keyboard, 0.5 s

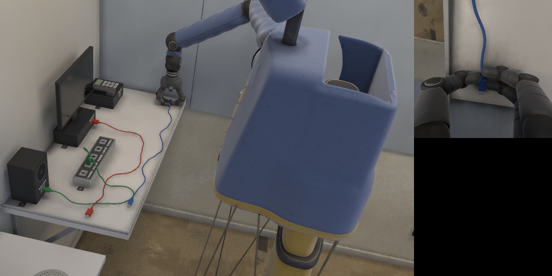R -26 1287 2120, 1 100 5, -100 1 4, 4, tips 0 -16 158, 15 6 158, -15 15 160. Base. Camera 1289, 7 57 82, 99 -13 0

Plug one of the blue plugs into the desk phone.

> r17 w1 x4 thumb 0 -4 3 index 0 2 2 middle 0 3 2
